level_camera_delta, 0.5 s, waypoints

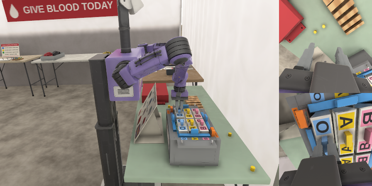R 214 516 1033, 0 100 1, 100 0 -7, 14. L 307 408 1479, 0 100 0, 59 0 -81, 54. Base. Camera 724, -2 36 93, 100 5 0

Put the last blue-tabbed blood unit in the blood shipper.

R499507500500500500486 L499500500 B500500500
